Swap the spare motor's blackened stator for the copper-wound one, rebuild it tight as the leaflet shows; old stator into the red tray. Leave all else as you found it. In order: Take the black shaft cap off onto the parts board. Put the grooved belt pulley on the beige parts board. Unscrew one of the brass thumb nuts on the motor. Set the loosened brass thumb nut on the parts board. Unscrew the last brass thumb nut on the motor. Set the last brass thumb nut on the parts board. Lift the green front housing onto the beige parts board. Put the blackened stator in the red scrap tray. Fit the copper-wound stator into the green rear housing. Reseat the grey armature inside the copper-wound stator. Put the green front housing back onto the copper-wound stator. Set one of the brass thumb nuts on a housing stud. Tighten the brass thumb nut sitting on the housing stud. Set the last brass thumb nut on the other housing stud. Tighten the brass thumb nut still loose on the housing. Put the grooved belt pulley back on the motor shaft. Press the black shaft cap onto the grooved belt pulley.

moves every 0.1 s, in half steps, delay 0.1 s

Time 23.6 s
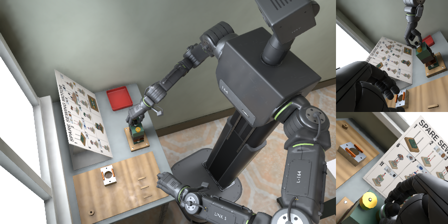C556 R483766407497600499407497464021t513524604i520556605m505558605r491536547l482535543e551719477 L517741327479596521569529434019t512476604i520445605m505445605r492466556l482467550e589658273

Rt500499500m500501500
Rt500499500i499502500m500502500
Rt500499500i500502500m500502500
Rt500498500i500503500m500503500
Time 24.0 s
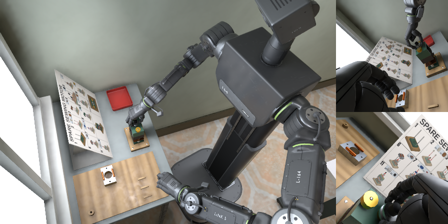C556 R483767407497600499407497464025t512521604i520559605m505560605r491536547l482535543e551719477 L517741327479596521569529434019t512476604i520445605m505445605r492466556l482467550e589658273

Rt500497500
Ri500501500m500500499r500500501l500500501
Rt500498500m500499500r500499503l501498502
Rl501497503
Rr500498505l500499503
